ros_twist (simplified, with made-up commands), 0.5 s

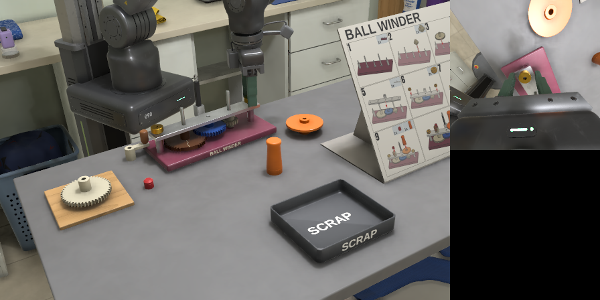R 508 -43 80, -1 0 -100, 75 -66 0, 42. Camera 1176 -895 543, -58 65 -48, 77 63 -7

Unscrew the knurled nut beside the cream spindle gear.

twist: {linear: {x: 0.000, y: -0.001, z: -0.001}, angular: {x: 0.01, y: -0.01, z: 0.00}}
gripper: {position: 0.002}
